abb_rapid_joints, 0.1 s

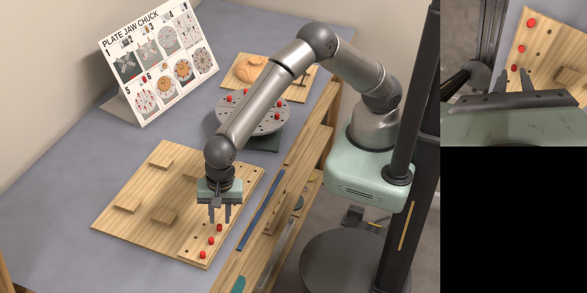R joints -56 42 12 81 -10 58 136, 306 542 64, 0 0 -100, 91 41 0, 27. Torso joints 479. Base. Camera -141 1509 1205, 32 -69 -65, -91 -42 0
MoveAbsJ [-56.2,42.1,12.0,80.9,-9.6,58.1,136.1], vmax, fine, tool0;
g_MoveTo 27.5;
Set_torso [479.3];
Set_base [0.0,0.0,0.0];

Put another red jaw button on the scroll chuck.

MoveAbsJ [-56.2,42.8,11.9,80.9,-9.7,57.5,136.1], vmax, fine, tool0;
Set_base [0.0,0.1,0.0];
